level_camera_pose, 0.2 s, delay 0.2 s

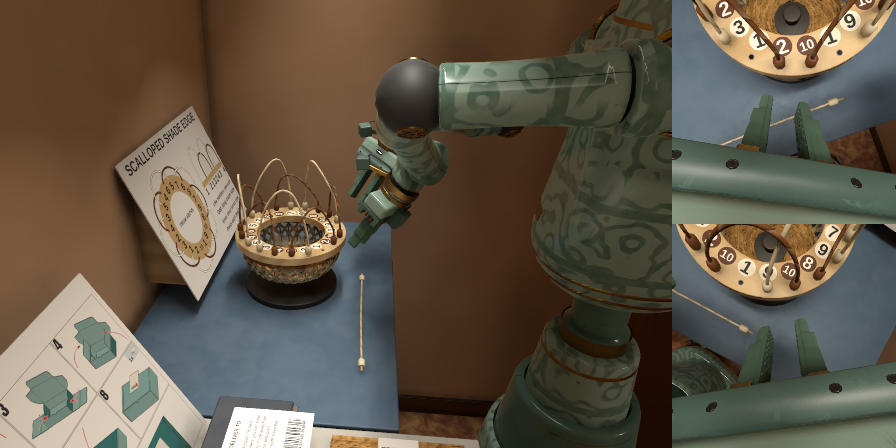R 64 471 1060, -51 85 -15, -58 -21 78, 24. L 60 496 909, -49 85 17, 57 16 80, 24. Base. Camera 651, 1 46 89, 100 -3 0
R516618515449585485442479578024 L515624477451585517557516580024 B500500500

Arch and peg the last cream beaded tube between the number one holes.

R523618514457590507435464567024 L516628471464593504572525565024
